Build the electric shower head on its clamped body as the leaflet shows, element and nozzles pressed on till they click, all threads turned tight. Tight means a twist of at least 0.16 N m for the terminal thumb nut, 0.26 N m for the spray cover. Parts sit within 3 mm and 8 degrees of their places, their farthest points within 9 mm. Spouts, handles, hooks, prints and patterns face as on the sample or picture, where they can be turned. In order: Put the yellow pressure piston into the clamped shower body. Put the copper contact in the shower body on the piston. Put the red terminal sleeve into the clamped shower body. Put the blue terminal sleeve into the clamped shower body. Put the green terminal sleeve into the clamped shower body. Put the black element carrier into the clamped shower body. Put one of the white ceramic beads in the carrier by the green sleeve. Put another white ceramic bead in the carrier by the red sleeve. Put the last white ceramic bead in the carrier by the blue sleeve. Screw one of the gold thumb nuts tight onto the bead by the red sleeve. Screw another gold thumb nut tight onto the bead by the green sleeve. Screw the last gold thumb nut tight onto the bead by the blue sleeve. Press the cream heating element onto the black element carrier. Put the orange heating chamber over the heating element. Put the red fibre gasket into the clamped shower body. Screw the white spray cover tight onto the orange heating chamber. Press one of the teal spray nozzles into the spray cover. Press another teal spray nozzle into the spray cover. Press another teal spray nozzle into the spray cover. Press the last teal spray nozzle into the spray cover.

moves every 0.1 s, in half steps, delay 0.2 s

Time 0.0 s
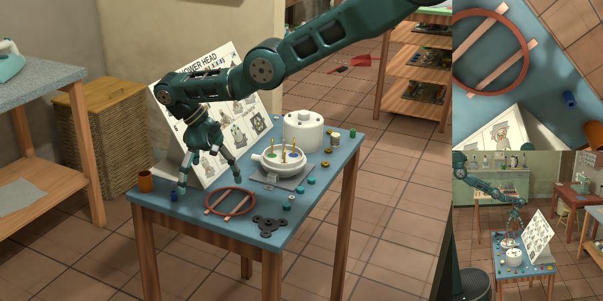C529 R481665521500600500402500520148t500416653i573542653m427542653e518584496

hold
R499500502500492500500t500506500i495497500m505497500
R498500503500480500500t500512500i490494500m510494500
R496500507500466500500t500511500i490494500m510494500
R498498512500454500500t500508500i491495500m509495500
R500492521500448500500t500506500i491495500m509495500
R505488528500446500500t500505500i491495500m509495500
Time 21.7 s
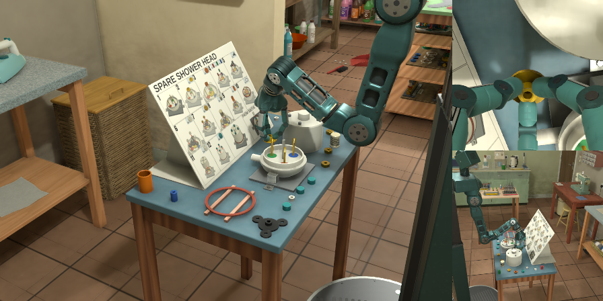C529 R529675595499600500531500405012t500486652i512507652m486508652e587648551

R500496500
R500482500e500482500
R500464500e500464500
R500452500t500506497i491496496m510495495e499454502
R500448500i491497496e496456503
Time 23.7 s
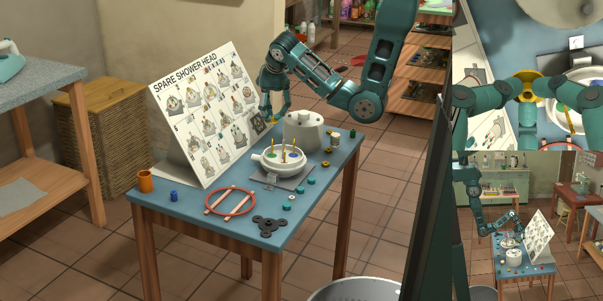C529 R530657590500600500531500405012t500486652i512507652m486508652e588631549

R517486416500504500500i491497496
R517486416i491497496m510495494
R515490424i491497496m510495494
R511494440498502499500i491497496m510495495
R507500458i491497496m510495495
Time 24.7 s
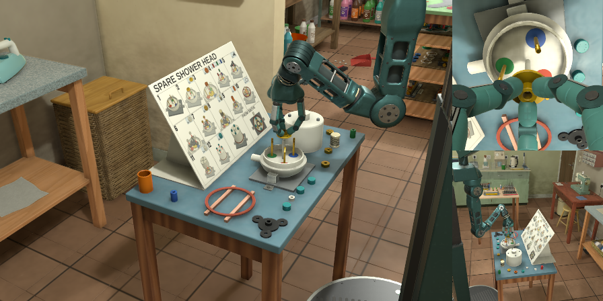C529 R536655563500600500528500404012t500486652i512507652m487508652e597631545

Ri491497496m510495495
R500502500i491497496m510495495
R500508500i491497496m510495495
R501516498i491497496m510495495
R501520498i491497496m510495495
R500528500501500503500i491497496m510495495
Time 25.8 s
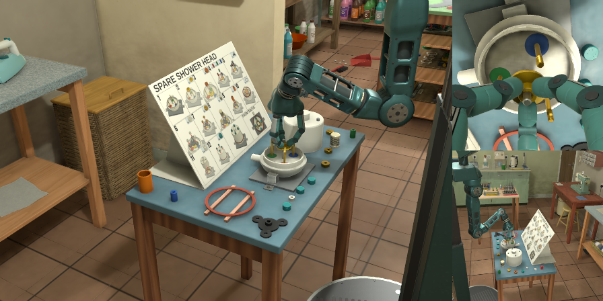C529 R536667563500600500528500404012t500486652i512507652m486508652e603631545

R500518500i491497495m510495495
R500508500i491497495m510495495
Ri491497496m510495495
Ri491498496m510495495
Ri491498496m510495495
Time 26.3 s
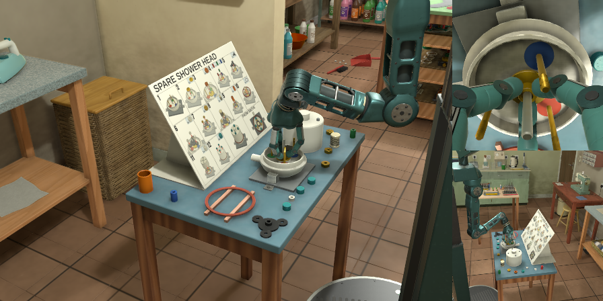C529 R536673563500600500528500404012t500486652i512507651m487508652e605631544

Rt500504498i494498497m506497497
Rt500501500i499500500m501499500
Rt500499500i501500500m499500500
Rt500498500i501501500m499501500
Rt500498499i502501499m499501499
Rt500498500i502501500m498501500
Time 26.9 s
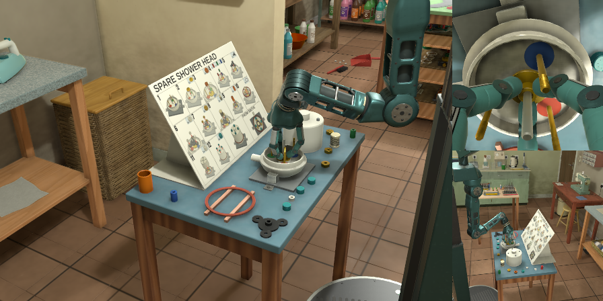C529 R536673563500600500528500404014t500485653i513507652m485508652e605631544

Rt500494500i505503500m495503500
Ri505503501m496502501
hold
hold
hold
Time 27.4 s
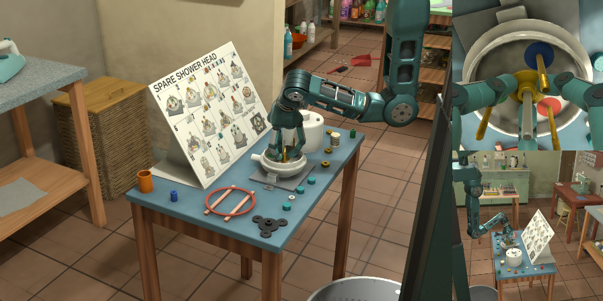C529 R536673563500600500528500404026t500478652i518510652m481511652e605631544

hold
R500488500t500496500i504502500m497502500
R500474500
R500454500
R500440500
R501438503500502500500
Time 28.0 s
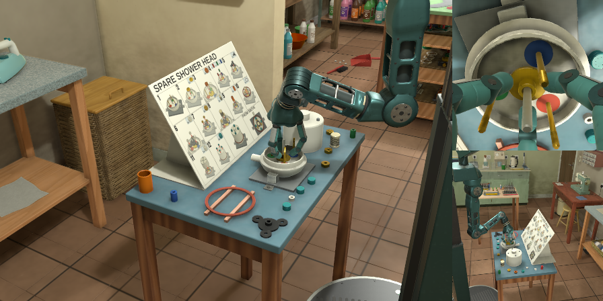C529 R536670563500600500528500404034t500474652i522513652m478513653e603631545

R503446506
R513458526498506499500
R527470547498512499500
R537480569500514500500
R544486584501516498500
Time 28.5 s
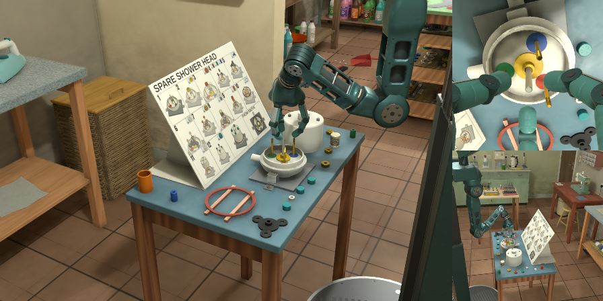C529 R538655567500600500525500403036t500474652i523513652m477513653e599631544

R550492592501518498500
R551498593500516500500
R551502593500516500500
R551502593503514499500
R549504594503512499500
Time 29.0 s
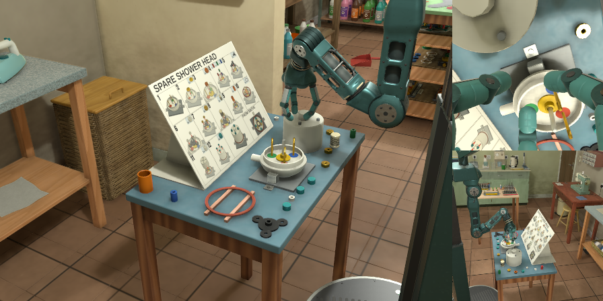C529 R549653587500600499512499401036t500474652i523513652m477513653e599631544

R549506594503512499500
R549512594503510499500
R549520594501508498500
R547534588500506500500
R544548582502504501500
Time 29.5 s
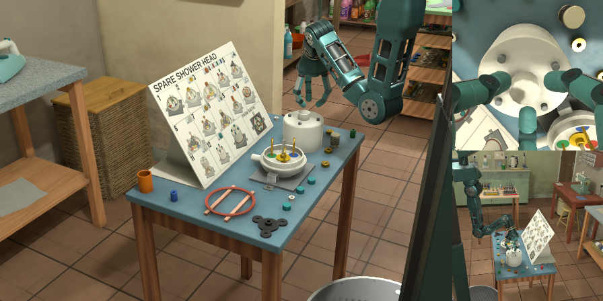C529 R563655614500600499499499400036t500474652i523513652m477513653e594631551

R536564571
R529574560
R520576539
R511572522
R502556508503498499500
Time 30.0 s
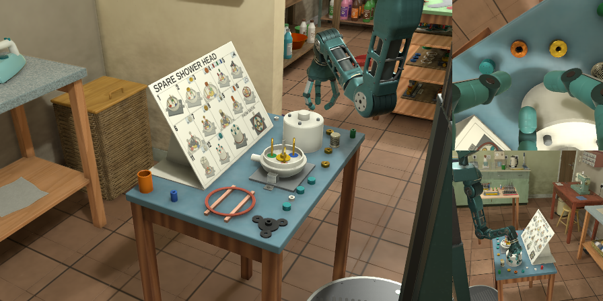C529 R574670633499600499497499400036t500474652i523513652m477513653e594630556

R500536500
R498518499
hold
R500500500
hold
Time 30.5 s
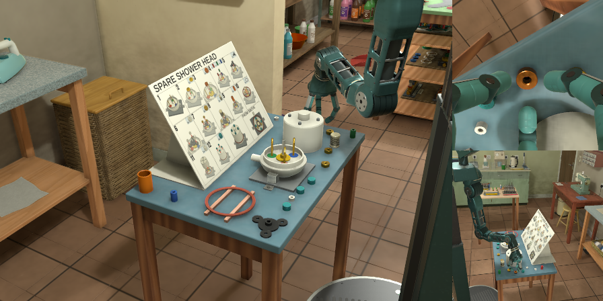C529 R575681635500600500498500400036t500474652i523513652m477513653e594631555

hold
R500508500
R500516500
R500524500
R500528500
R501524498
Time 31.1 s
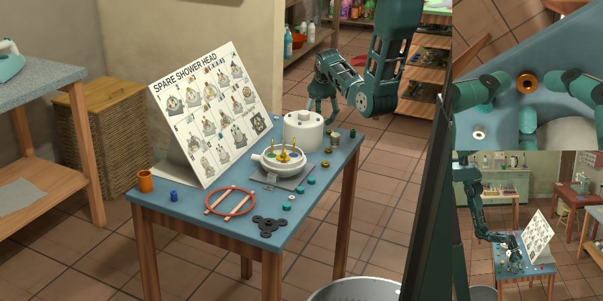C529 R575683635500600500498500400036t500474652i523513652m477513653e594631555

R500514500
R500506500
hold
hold
hold
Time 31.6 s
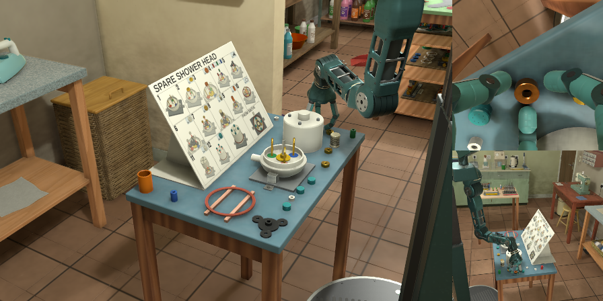C529 R575687635500600500498500400036t500474652i523513652m478513652e595631555

R500500500
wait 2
Rt500504500i496498500m504498500
hold
Rt500504500i496498500m504497500
Rt500504500i496498500m504497500
Rt500504500i496498500m504497500
Rt500504500i496498500m504497500
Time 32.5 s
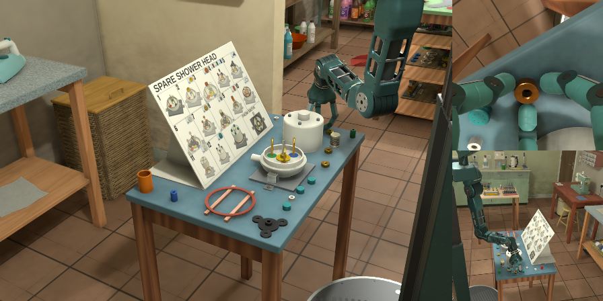C529 R575687635500600500498500400025t500479652i518511652m482510653e595631555

Rt500504500i496498500m505497500
Rt500500499i499499499m502499499
Rt500504498i494496497m507496497
Rt500508496i489494494m511493493
Rt500511495i487492492m514492492
Ri487492493
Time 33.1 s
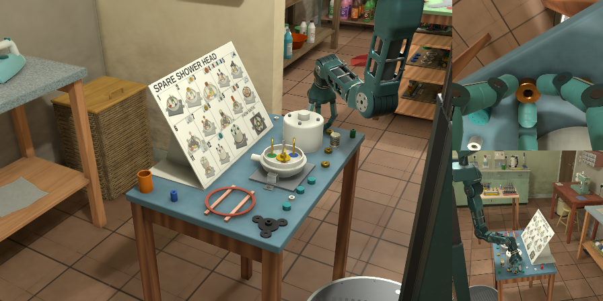C529 R575687635500600500498500400019t500482652i516509652m485509653e595631555

hold
Rt500509496
hold
hold
R500488500
R500472500500502500500
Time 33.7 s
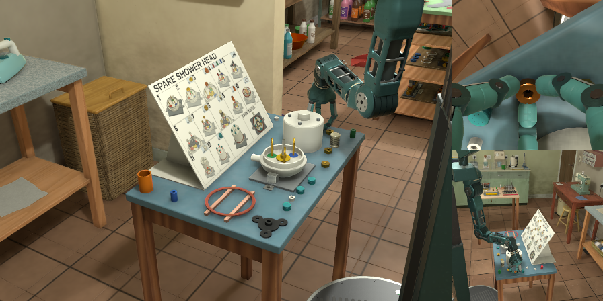C529 R575687635500600500498500400018t500482651i515509652m486508652e595631555

R498450495500504500500
R493430487500506500500
R488416473
R480410457
R471414440498496499500
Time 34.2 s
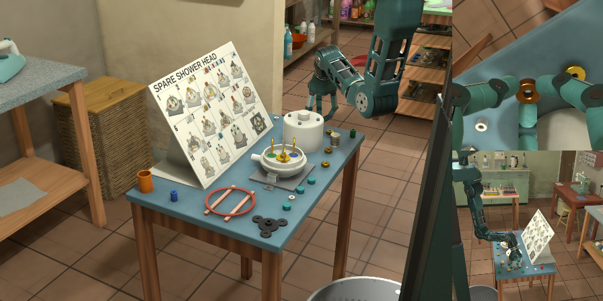C529 R574675633500600500494500400018t500482651i515509652m486508652e594631554

R462426428498490499500
R455448417498488499500
R447466411497486501500
R443482406497484501500
R441492405498484499500
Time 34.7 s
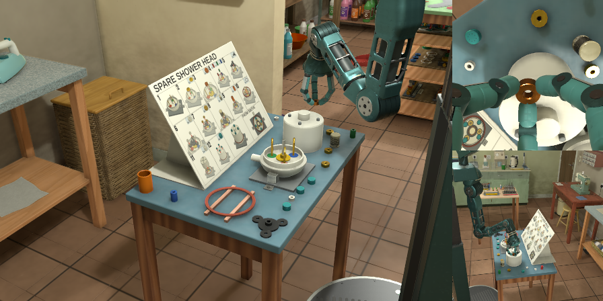C529 R565656616500600501501501400018t500482651i515509652m486508652e595631548

R444496404498484499500
R444496404497484501500
R444498403499486502500
R445498401499486502500
R449500403497488501500
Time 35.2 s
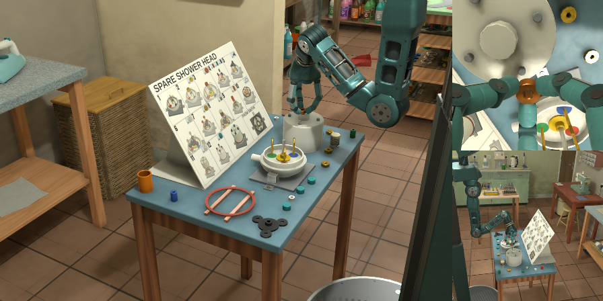C529 R549653590500600500515500401018t500482651i515509652m486508652e600631544

R451502406498488499500
R458506419498490499500
R465510435497492501500
R479514461497494501500
R492516482
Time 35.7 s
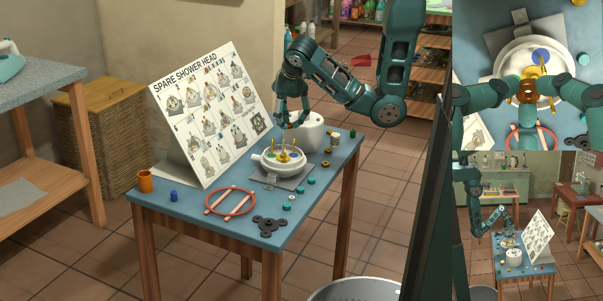C529 R537654567500600501525501403018t500482651i515509652m486508652e597631545

R498512495
R498506499500498500500
hold
R500500500
hold
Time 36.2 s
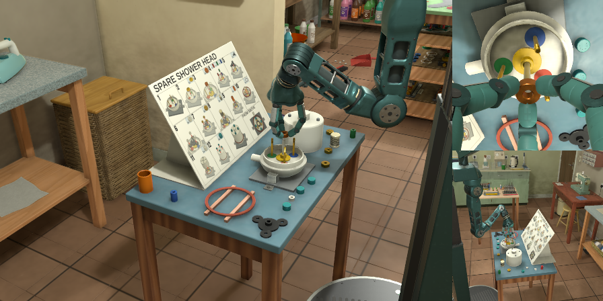C529 R535656563500600500528500404018t500482651i515509652m486508652e597631545

R500508500
R500516500
R502524501
R500530500
R500542500
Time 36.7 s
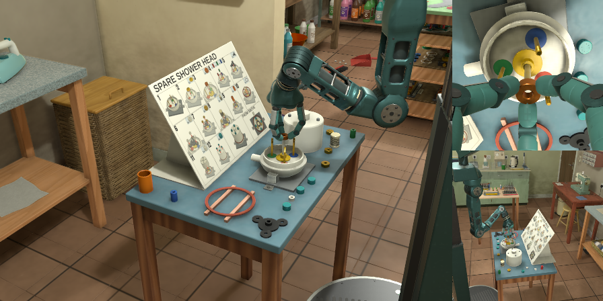C529 R535660563500600500528500404018t500483651i515509652m486508652e599631545

R500550500
R500542500
R500528500
R500514500i488492493m512493493
Ri488491493
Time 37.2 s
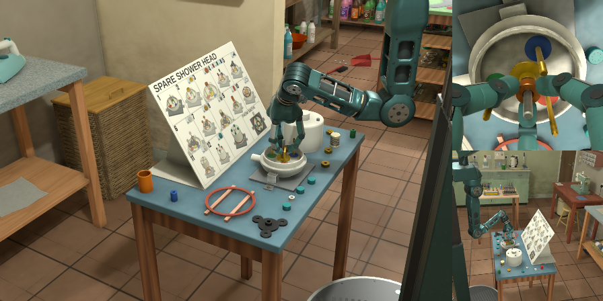C529 R535670563500600500528500404018t500482651i515509652m486508652e603631545

Ri488491493
Ri488491493
Rt500507497i491493495m509494495
Rt500502499i497498498m503498498
Rt500499500i501500500m499500500
Rt500499500
Rt500498500i501501500m499501500
Rt500498500i502501500m498501500
Rt500495500i504503500m495503500
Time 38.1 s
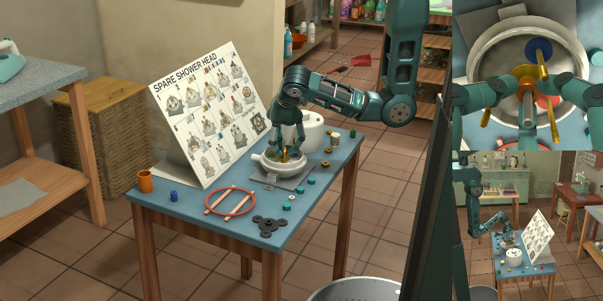C529 R535671563500600500528500404021t500481652i517510652m484509652e604631545

hold
Ri503502500
Rm498501500
hold
hold
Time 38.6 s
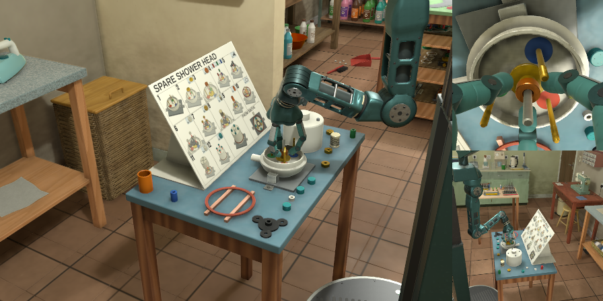C529 R535670563500600500528500404032t500475652i521512652m479512652e604631545

R500488500
R500474500
R500454500
R501444503
R501448507499500502500
R499462518499502502500
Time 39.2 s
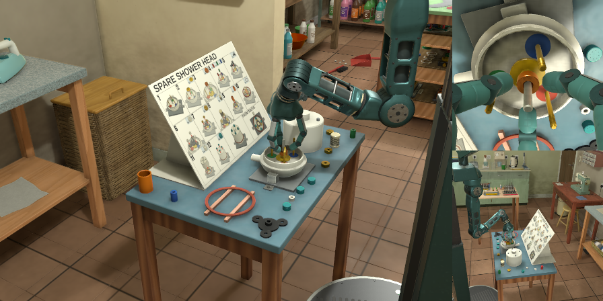C529 R535663563500600500528500404033t500475652i521512652m478513652e601631545

R499476543
R499488568
R500496590501500498500
R500502603
R499504609501502498500
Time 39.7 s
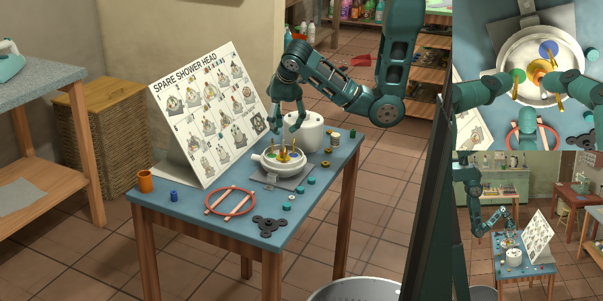C529 R535656574499600499527500404033t500475652i521512652m478513652e595631545

R499506609501504498500
R501506608502506501500
R504506608502510501500
R507508607502516501500
R508512608502520501500
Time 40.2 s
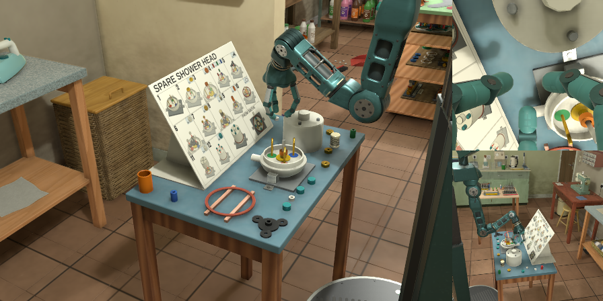C529 R535657603500600499524499403033t500475652i521512652m478513652e586630554

R511516607502522501500
R514516606502524501500
R515520605503524499500
R510522604503522499500
R504526603503522499500
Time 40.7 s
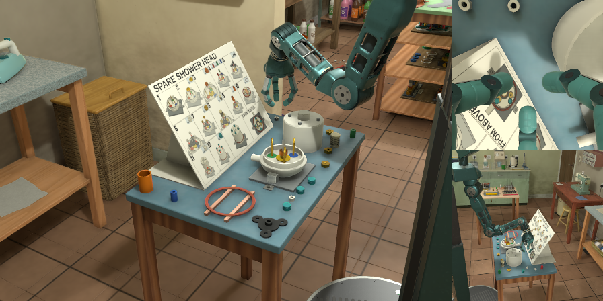C529 R538661632499600499505499400033t500475652i521512652m478513652e578626569

R496530601500518500500
R475536587497508501500
R456540567496496503500
R447538537501478503500
R452534512504464500500
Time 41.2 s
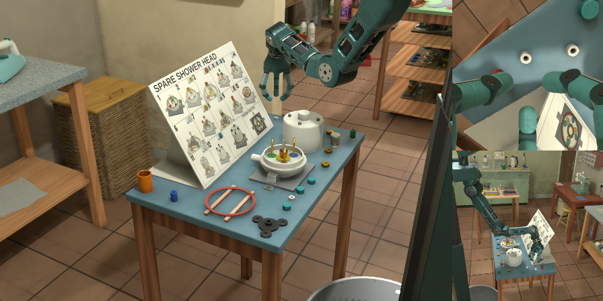C529 R537669657500600497492497400033t500475652i521512652m478513652e570615588

R469528499507468499500
R486520497506480501500
R497512496503490502500
hold
hold
